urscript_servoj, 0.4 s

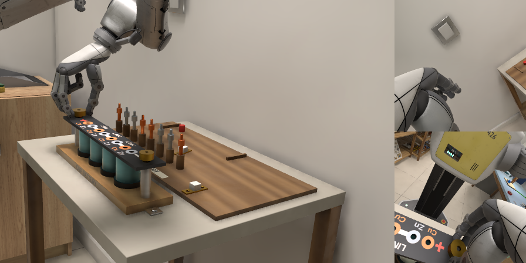R joints 114 32 -113 85 -20 78 60, 473 40 98, 0 -2 -100, -97 23 0, 23, tips 15 30 134, 26 69 136, 7 70 136, -12 47 60. L joints 78 90 -36 125 91 -92 57, 540 342 305, 0 0 -100, -100 0 0, 104, tips 9 10 133, 25 -112 135, 6 -113 135, -11 -113 131. Torso joints 587. Base. Camera 111 -868 343, 58 76 -28, 81 -59 7
servoj([1.9930, 0.5589, -1.9739, 1.4877, -0.3565, 1.3563, 1.0476]) # right
rq_move(198) # right
set_thumb([0.015, 0.030, 0.134]) # right
set_index([0.026, 0.069, 0.136]) # right
set_middle([0.007, 0.070, 0.136]) # right
set_ring([-0.012, 0.047, 0.060]) # right
servoj([1.3542, 1.5727, -0.6221, 2.1897, 1.5969, -1.6002, 0.9907]) # left
rq_move(0) # left
set_thumb([0.009, 0.010, 0.133]) # left
set_index([0.025, -0.112, 0.135]) # left
set_middle([0.006, -0.113, 0.135]) # left
set_ring([-0.011, -0.113, 0.131]) # left
set_torso([0.587])
set_base([0.000, 0.000, 0.0000])

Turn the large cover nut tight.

servoj([2.0632, 0.7755, -2.0900, 1.8259, -0.2179, 0.7107, 1.6192]) # right
rq_move(234) # right
set_thumb([0.015, 0.048, 0.129]) # right
set_index([0.025, 0.062, 0.134]) # right
set_middle([0.006, 0.061, 0.133]) # right
set_ring([-0.011, 0.046, 0.060]) # right
servoj([1.3527, 1.5740, -0.6222, 2.1877, 1.5969, -1.5989, 0.9877]) # left
set_base([0.000, 0.000, 0.0001])
